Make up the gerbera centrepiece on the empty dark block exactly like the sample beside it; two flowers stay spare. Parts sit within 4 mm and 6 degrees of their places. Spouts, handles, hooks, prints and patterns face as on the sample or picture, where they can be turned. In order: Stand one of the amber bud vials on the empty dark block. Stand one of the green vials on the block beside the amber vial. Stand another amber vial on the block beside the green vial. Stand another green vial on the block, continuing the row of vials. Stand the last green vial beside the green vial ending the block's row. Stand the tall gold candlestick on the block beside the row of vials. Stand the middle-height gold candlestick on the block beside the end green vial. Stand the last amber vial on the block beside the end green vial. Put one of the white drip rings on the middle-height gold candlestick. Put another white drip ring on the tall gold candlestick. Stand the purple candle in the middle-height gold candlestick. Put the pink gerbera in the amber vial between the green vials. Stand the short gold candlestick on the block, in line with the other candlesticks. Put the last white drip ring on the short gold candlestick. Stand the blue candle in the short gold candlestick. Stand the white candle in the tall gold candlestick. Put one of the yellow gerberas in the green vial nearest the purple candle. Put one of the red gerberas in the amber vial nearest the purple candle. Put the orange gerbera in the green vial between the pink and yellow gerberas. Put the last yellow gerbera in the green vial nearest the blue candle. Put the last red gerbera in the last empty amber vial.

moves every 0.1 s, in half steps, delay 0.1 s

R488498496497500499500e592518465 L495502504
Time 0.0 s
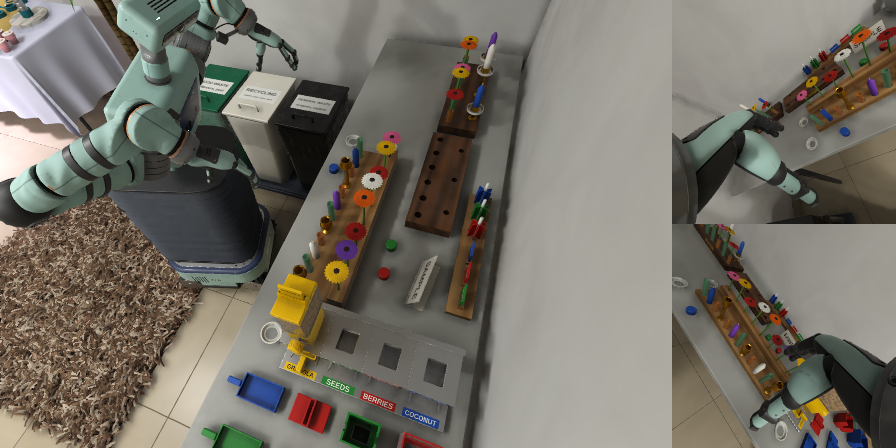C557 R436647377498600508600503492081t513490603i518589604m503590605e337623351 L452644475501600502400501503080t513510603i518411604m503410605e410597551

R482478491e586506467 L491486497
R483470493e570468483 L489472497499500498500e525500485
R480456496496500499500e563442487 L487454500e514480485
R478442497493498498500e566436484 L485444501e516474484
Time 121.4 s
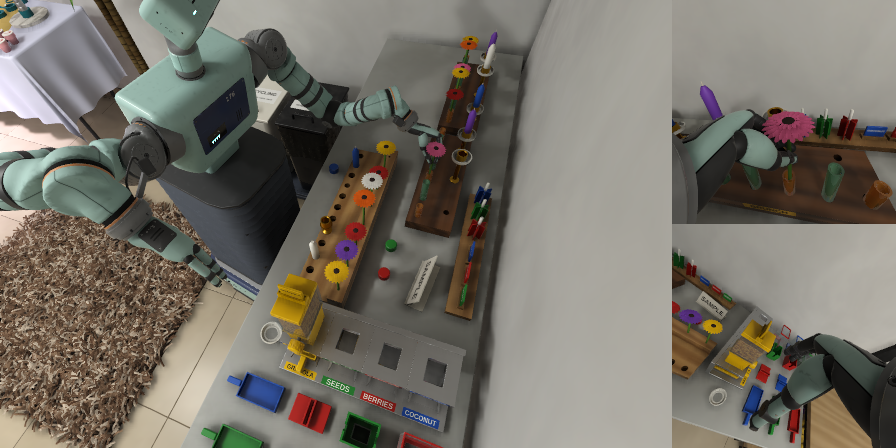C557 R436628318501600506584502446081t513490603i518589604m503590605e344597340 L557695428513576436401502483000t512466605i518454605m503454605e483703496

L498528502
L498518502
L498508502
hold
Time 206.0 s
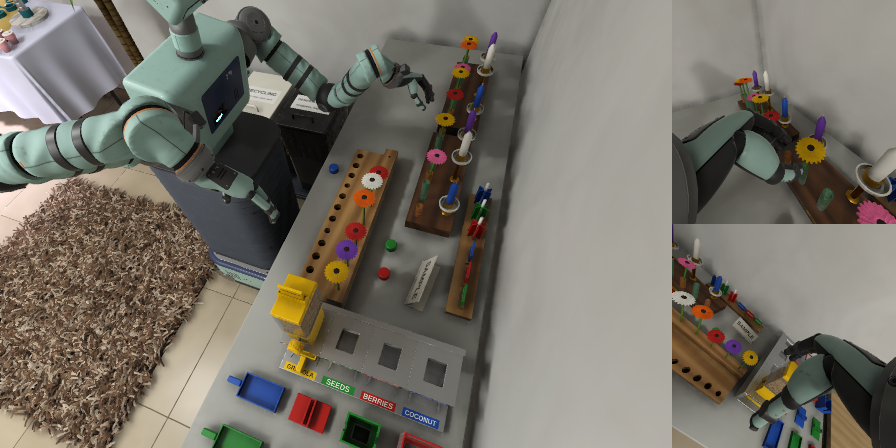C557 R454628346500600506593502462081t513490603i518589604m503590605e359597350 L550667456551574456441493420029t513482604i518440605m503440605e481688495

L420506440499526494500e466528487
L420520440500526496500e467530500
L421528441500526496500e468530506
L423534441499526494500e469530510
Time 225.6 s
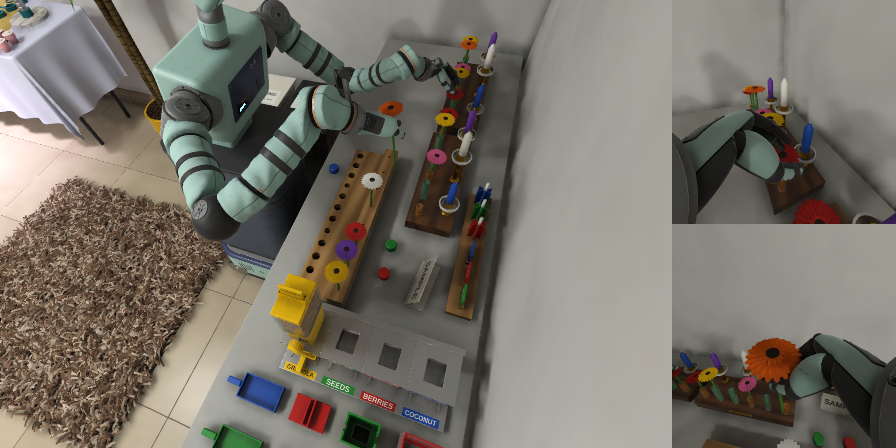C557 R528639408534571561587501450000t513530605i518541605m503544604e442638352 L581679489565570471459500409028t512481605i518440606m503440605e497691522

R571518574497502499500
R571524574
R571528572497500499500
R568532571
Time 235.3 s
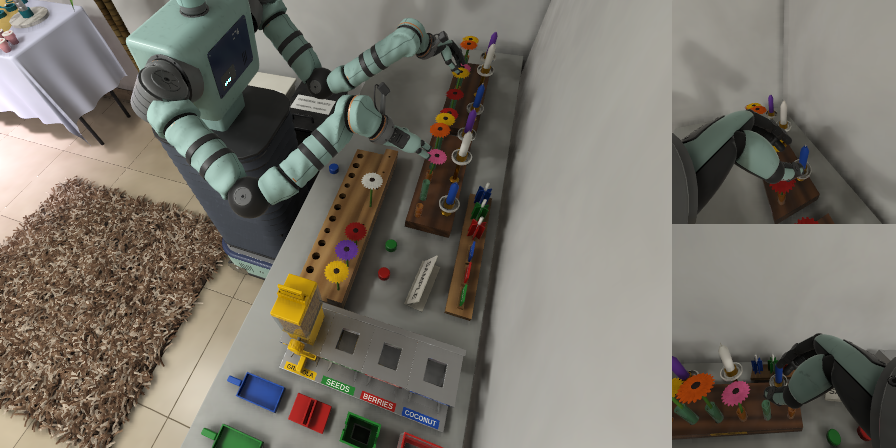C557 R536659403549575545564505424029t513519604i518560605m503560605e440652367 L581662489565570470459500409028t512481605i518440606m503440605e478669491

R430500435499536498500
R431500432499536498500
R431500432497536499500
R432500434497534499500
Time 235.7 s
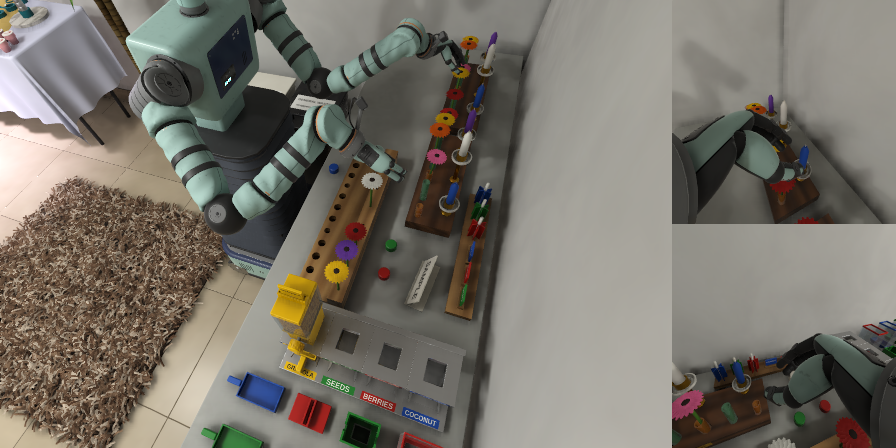C557 R523660390559574532545503411029t513519604i518560605m503560605e428655360 L581662489565570470459500409028t512481605i518440606m503440605e478669491

R432500434498536496500
R432502434498536496500
R433502436497536499500e452528499
R433504436497536499500e458556523
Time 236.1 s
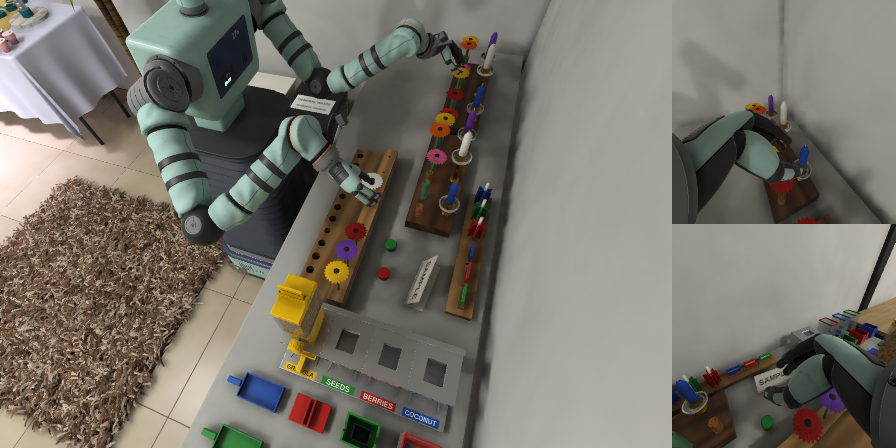C557 R507660372568572512517501401029t513519604i518560605m503560605e416659357 L581662489565570470459500409028t512481605i518440606m503440605e478669491

R434508435499536498500e461576541
R434514435499538498500e466578552
R434518433499538498500e466574558
R433524436497536499500e465566561
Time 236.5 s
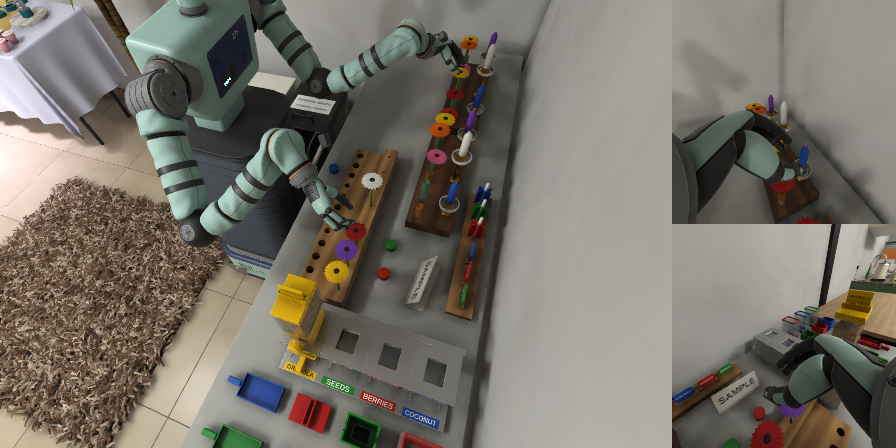C557 R494663359571571496493501400029t513519604i518560605m503560605e407675367 L581662489565570470459500409028t512481605i518440606m503440605e478669491

R435536437497536499500e462556558
R439548441497534499500e455540542
R451566454497528499500e450530535
R466580467499520498500e449522524
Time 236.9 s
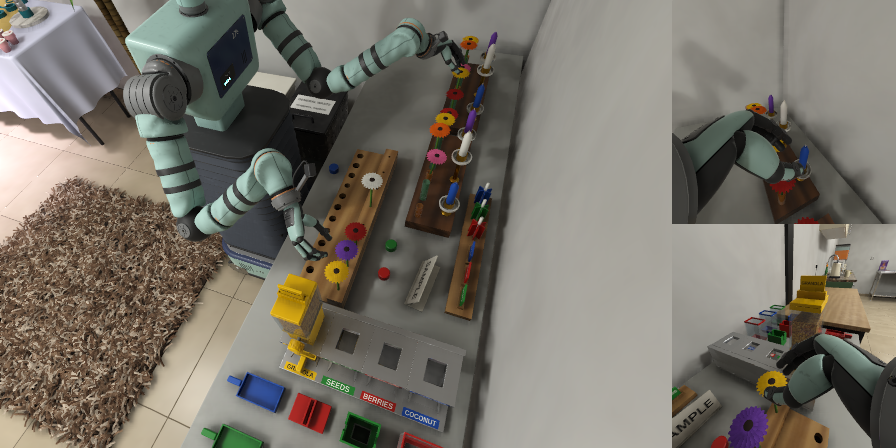C557 R482674345568570479470500405029t513519604i518560605m503560605e396684377 L581662489565570470459500409028t512481605i518440606m503440605e478669491

R486578482e461512515
R501570493498504501500e481514521
R512550497e499510518
R516530497
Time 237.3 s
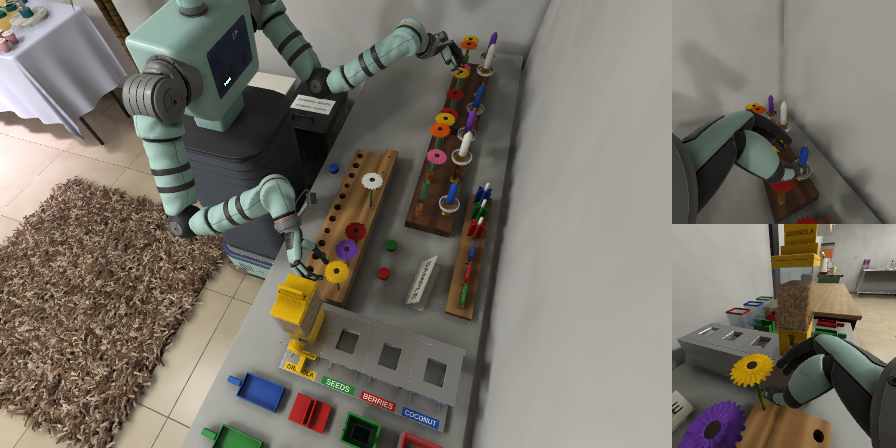C557 R482690342568569475465500406029t513519604i518560605m503560605e391687381 L581662489565570470459500409028t512481605i518440606m503440605e478669491

R510512498
hold
hold
R499496503
hold
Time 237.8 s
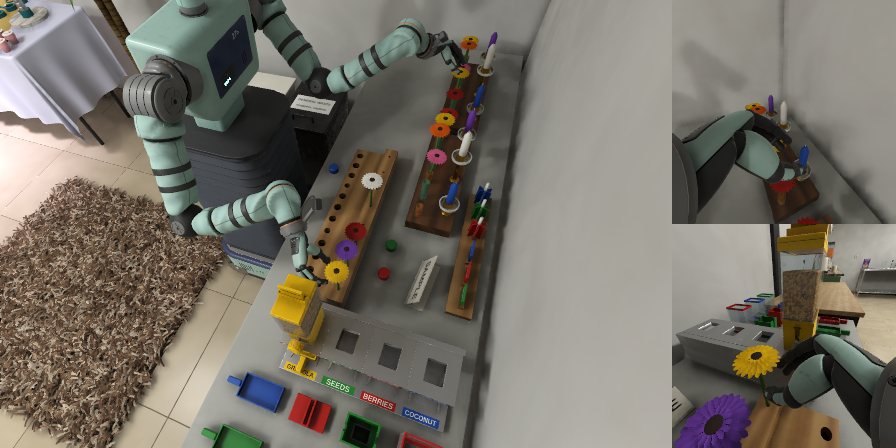C557 R483692341568569475465500406029t513519604i518560605m503560605e391687380 L581662489565570470459500409028t512481605i518440606m503440605e478669491

R503500501t500506500i500495500m500495500
R511504500501500502500
R517508499i500495500m500494500
R518512496t499504500i500494500m500494500
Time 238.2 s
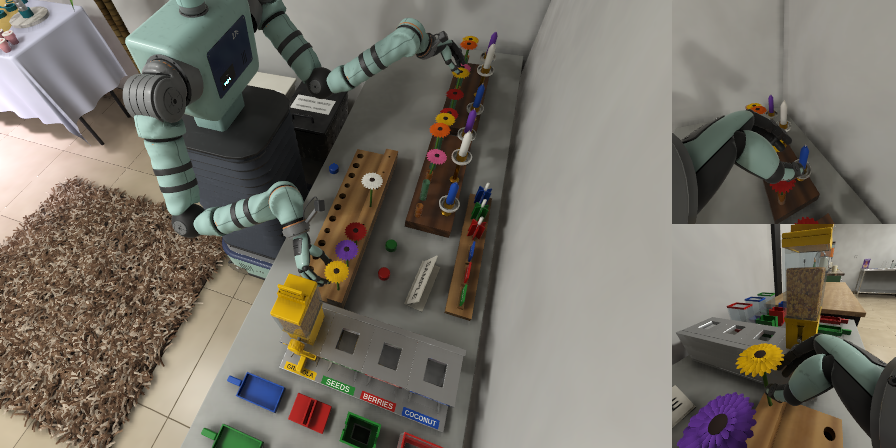C557 R485693341567570475465500406019t513524604i518556605m503555605e394687380 L581662489565570470459500409028t512481605i518440606m503440605e478669491

R517514495t499504500i500495500m500494500
R514514496t500504500i500494500m500494500
R510510498t500504500i500494500m500494500
Rt500504500i500494500m500494500
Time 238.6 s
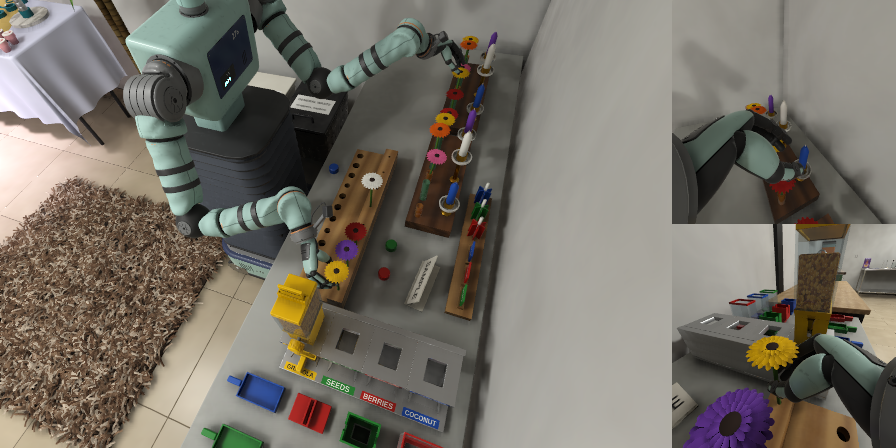C557 R489697340567570475465500406006t513529604i518548606m503547606e396687380 L581662489565570470459500409028t512481605i518440606m503440605e478669491

Rt500504500i500494500m500494500
Rt500505500i500494500
Rt500503499i500497499m500498499
Rt500505498i500497498m501498498
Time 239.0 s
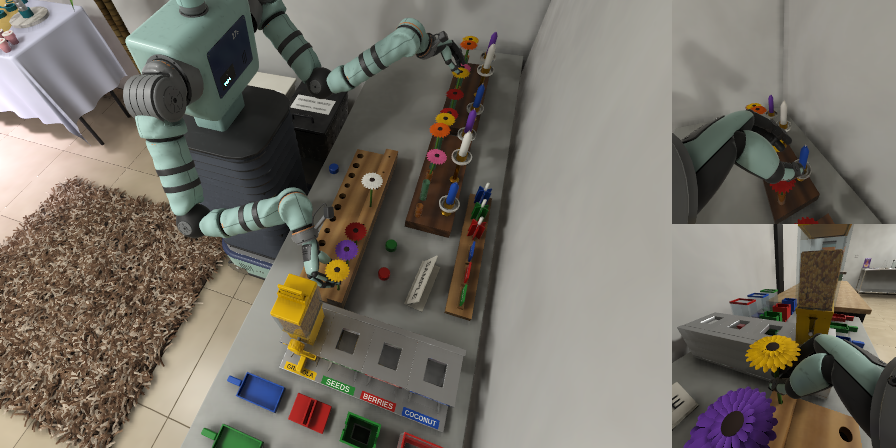C557 R489697340567570475465500406001t513530605i518543606m503544606e396687380 L581662489565570470459500409028t512481605i518440606m503440605e478669491

Ri500499499
Ri500500499m500499499
R500490504t500504498i500501499
R500476504i500501499e508494492
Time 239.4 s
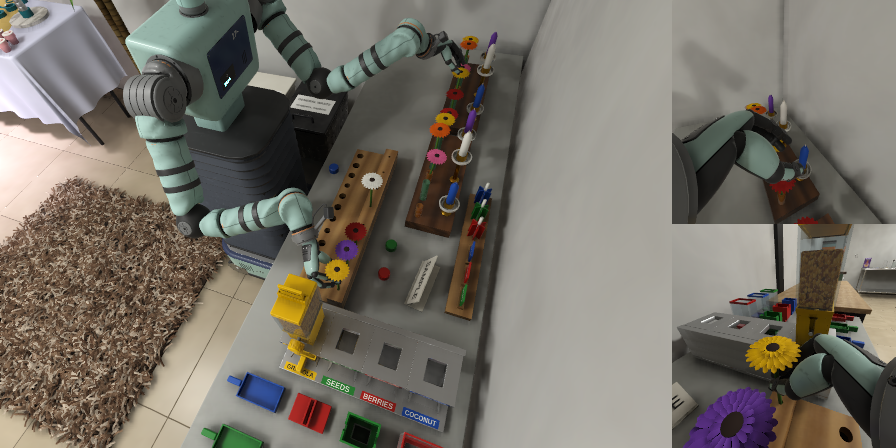C557 R489696340567570475465500406001t512530604i518543606m503544605e396687380 L581662489565570470459500409028t512481605i518440606m503440605e478669491

R499464503
R499458503
R499454503
R498448501
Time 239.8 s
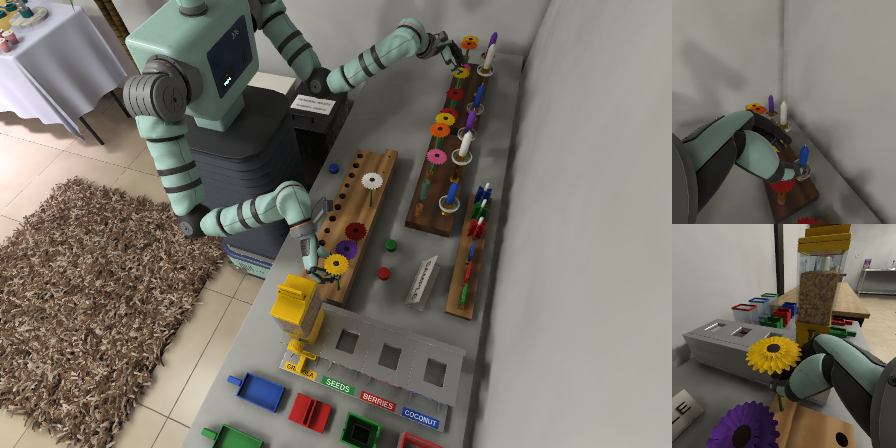C557 R489687340567570475465500406001t512529604i518542605m503544605e399686379 L581662489565570470459500409028t512481605i518440606m503440605e478669491

R501432502t501505499i500501499e531494497
R502414506500498500500e547490497
R507402512500496500500e562488501
R517400523500494500500e575486507
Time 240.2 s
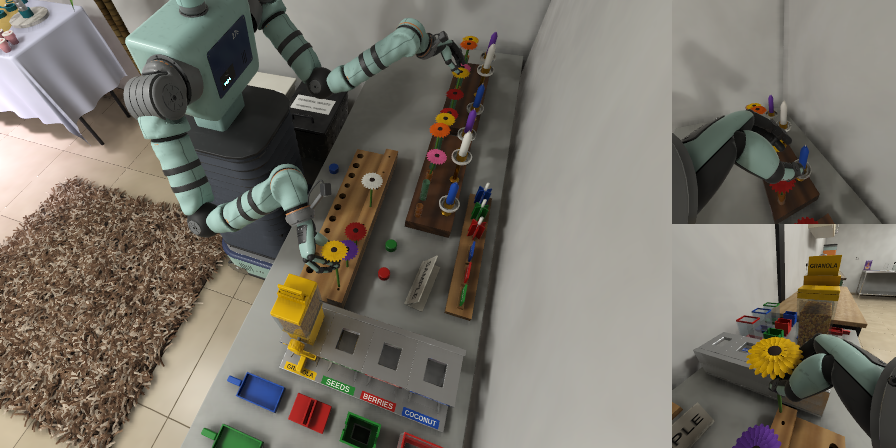C557 R490671341567570477467500406001t512529604i517542605m503544605e408685379 L581662489565570470459500409028t512481605i518440606m503440605e478669491

R529408537498492501500e584482513
R541420550498488501500e585478520
R551438563501484502500e578476523
R559458570501480502500
